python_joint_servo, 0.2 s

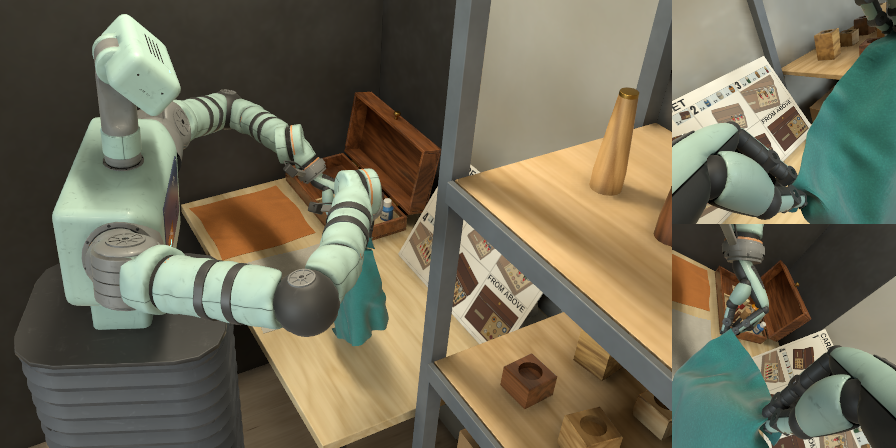R joints 92 51 -73 109 106 -56 27, 444 11 344, 2 7 -100, 37 93 7, 0, tips 10 34 105, 18 38 104, 7 45 106. L joints 29 69 -30 137 69 -70 95, 403 166 256, 0 -48 -88, -100 3 -2, 0, tips 13 -33 105, 19 -41 105, 3 -37 104. Torso joints 299. Base. Camera 313 -1149 1218, 5 81 -59, 100 -6 0
right.servo_j([1.612, 0.893, -1.281, 1.898, 1.846, -0.982, 0.466])
right.gripper.move(0.000)
right.move_thumb(0.010, 0.034, 0.105)
right.move_index(0.018, 0.038, 0.104)
right.move_middle(0.007, 0.045, 0.106)
left.servo_j([0.504, 1.204, -0.519, 2.388, 1.200, -1.216, 1.659])
left.gripper.move(0.000)
left.move_thumb(0.013, -0.033, 0.105)
left.move_index(0.019, -0.041, 0.105)
left.move_middle(0.003, -0.037, 0.104)
torso.move(0.299)
base.move(0.000, 0.000, 0.000)

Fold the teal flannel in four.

right.servo_j([1.619, 0.911, -1.326, 1.912, 1.736, -0.978, 0.635])
right.move_thumb(0.016, 0.064, 0.090)
right.move_index(0.015, 0.023, 0.096)
right.move_middle(0.004, 0.033, 0.101)
left.servo_j([0.608, 1.199, -0.572, 2.388, 1.260, -1.325, 1.667])
left.move_thumb(0.016, -0.063, 0.090)
left.move_index(0.014, -0.021, 0.094)
left.move_middle(0.004, -0.029, 0.100)
